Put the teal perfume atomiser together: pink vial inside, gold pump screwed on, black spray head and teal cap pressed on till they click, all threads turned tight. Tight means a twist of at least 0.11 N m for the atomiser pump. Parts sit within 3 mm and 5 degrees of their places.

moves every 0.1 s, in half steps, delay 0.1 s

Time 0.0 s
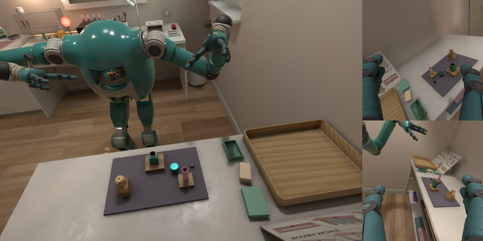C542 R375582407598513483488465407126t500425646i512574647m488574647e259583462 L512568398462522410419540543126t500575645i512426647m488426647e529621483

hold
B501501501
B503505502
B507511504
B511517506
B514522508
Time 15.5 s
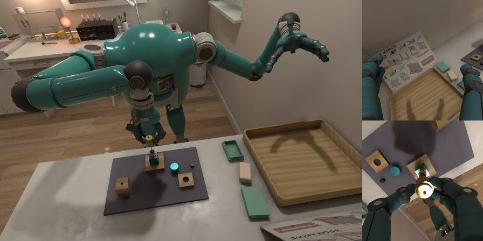C542 R464613354496600501406496533020t500482645i512519647m488518646e392565354 L580568387475522406414540532126t500575645i512426647m488426647e585621474

R500542500
R500540500
R500532500
R500526500
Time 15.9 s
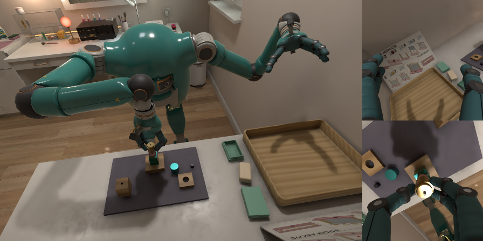C542 R464622354496600501406496533020t500482645i512519647m488518646e392570353 L580568387475522406414540532126t500575645i512426647m488426647e585621474

R500520500
R500514500
R500508500
R500506500500500502500
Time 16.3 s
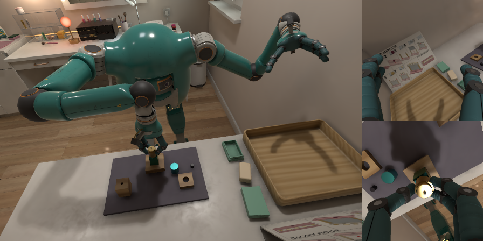C542 R464626354496600500406496533019t500482645i512519647m488518646e391572353 L580568387475522406414540532126t500575645i512426647m488426647e585621474

hold
R500506502500500500500
hold
hold
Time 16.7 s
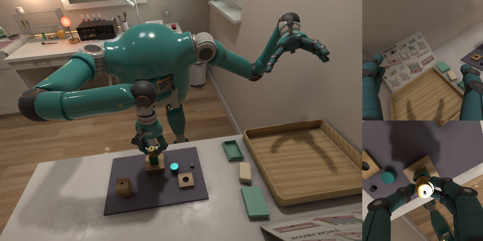C542 R464626354495600500406496533019t500482645i512519647m488518646e392572353 L580568387475522406414540532126t500575645i512426647m488426647e585621474

R498506500500544500500e498496500
R498506498500590500500
R498506498500608500500
R496508498500608498500e492500501
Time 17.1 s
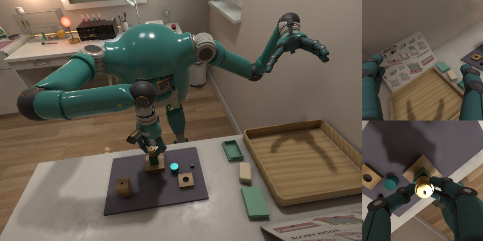C542 R464626354495600501415496553019t500482645i512519647m488518646e391572353 L580568387475522406414540532126t500575645i512426647m488426647e585621474

R496508498500608498500e486496503
R496506500500610500500e492500501
R496508500502610500500
R496508500500610498500e484496502
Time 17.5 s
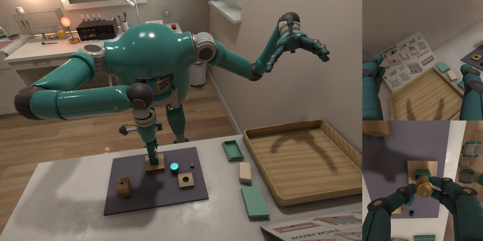C542 R463626353498600504489496599019t500482645i512519647m488518646e390571354 L580568387475522406414540532126t500575645i512426647m488426647e585621474

R496506502500608500500
R496506504500608500500
R496508504500608498500
R496508502500608498500e486496503
